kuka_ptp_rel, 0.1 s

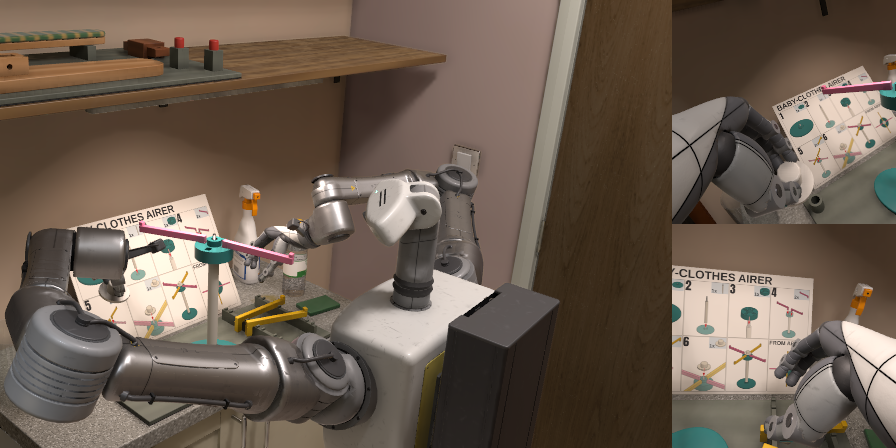R joints 79 82 -61 132 -124 70 -70, 564 -200 189, 34 40 -85, 89 -42 16, 43, tips 14 21 134, 26 81 136, 7 81 136, -11 44 71. L joints 128 99 -116 120 -73 27 -151, 537 216 304, 21 -42 -88, -90 26 -34, 20, tips 15 -31 134, 26 -66 135, 7 -67 135, -11 -46 60. Torso joints 636. Base. Camera -482 1005 922, 53 -77 -36, -80 -59 8

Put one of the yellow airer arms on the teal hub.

R: PTP_REL {A1 -2.25, A2 0.98, A3 -1.29, A4 -0.05, A5 -1.24, A6 -3.02, A7 0.06}
R: GRIP(43.9)
L: PTP_REL {A1 0.02, A2 -0.03, A3 0.00, A4 -0.01, A5 -0.03, A6 0.01, A7 0.05}
L: GRIP(4.5)
